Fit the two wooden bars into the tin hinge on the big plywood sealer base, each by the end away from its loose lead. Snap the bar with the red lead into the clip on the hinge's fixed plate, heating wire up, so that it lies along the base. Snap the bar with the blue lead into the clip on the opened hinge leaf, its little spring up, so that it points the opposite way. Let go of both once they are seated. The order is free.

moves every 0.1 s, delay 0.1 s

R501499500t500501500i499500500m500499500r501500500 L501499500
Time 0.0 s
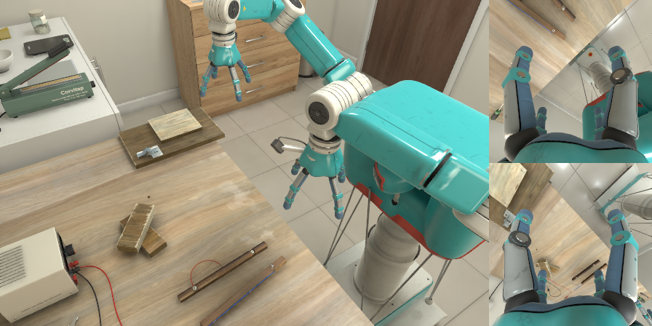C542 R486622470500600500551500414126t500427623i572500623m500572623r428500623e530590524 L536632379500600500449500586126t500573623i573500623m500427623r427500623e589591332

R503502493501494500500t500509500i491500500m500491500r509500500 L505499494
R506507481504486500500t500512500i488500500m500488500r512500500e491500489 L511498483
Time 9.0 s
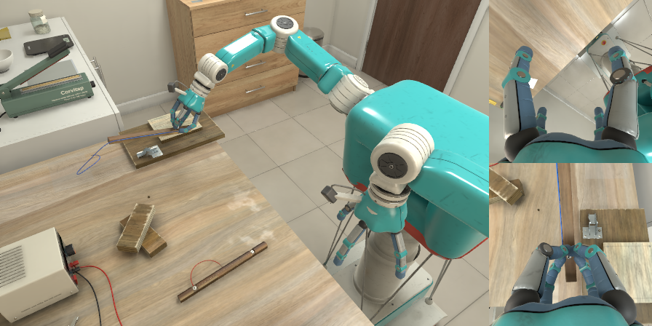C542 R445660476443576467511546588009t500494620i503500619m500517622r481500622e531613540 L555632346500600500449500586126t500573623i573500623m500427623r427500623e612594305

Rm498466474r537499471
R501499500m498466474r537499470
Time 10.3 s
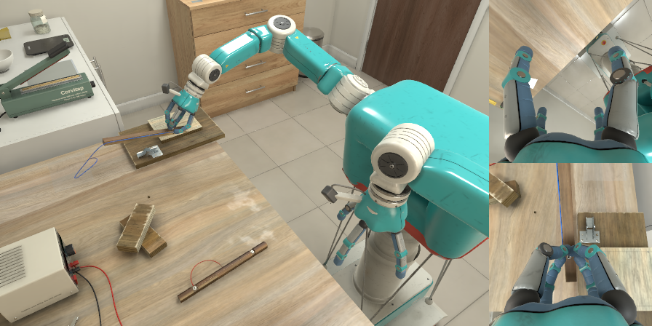C542 R438662477444576466509546588009t500494620i503500619m500517622r481500622e528612538 L555632346500600500449500586126t500573623i573500623m500427623r427500623e612594305

R444513500499497500500m497466474r538498470
R444516493500498501500m497466474r538498470
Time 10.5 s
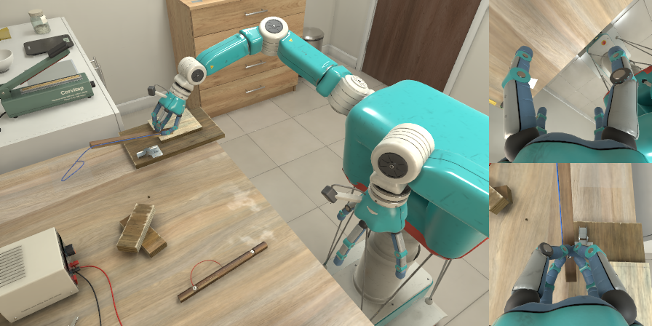C542 R426665478445576464507547588009t500494620i503500619m500517622r481500622e522611531 L555632346500600500449500586126t500573623i573500623m500427623r427500623e612594305

R452519487m497466474r538498470
R462522485m497466474r538498470
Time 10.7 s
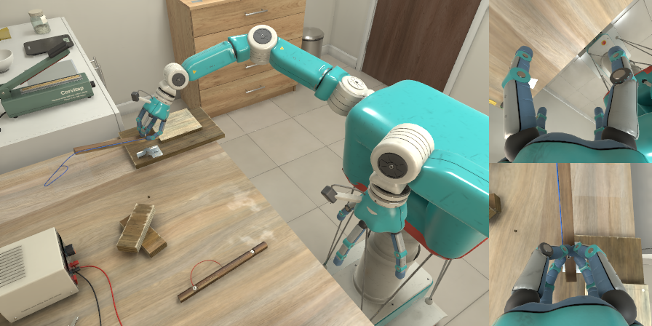C542 R414669476446576464506546588009t500494620i503500619m500517622r481500622e513613521 L555632346500600500449500586126t500573623i573500623m500427623r427500623e612594305

R475522487m497466475r538498470
R488518493500500500500m497466475r538498470
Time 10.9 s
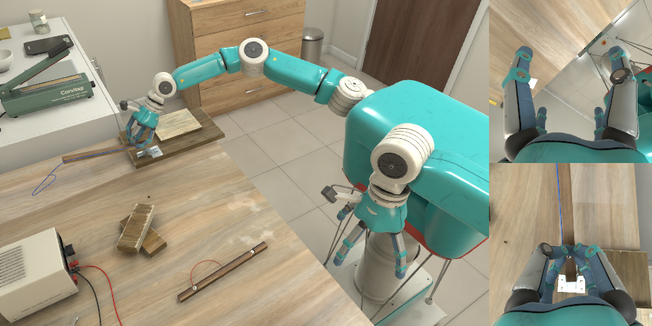C542 R407675472446576464506546588009t500494620i503500619m500517622r481500622e506620511 L555632346500600500449500586126t500573623i573500623m500427623r427500623e612594305

R495511498m497466475r538498470
R498505499m496466474r538498469
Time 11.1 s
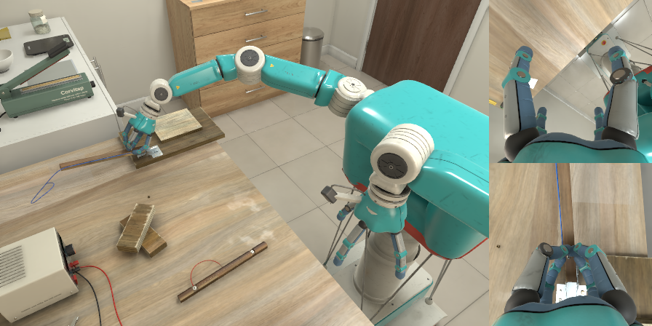C542 R404679471446576464506546589009t500494620i503500619m500517622r481500622e503624507 L555632346500600500449500586126t500573623i573500623m500427623r427500623e612594305

R500501500500500501500m496466474r538498469
Rm496466474r538498469
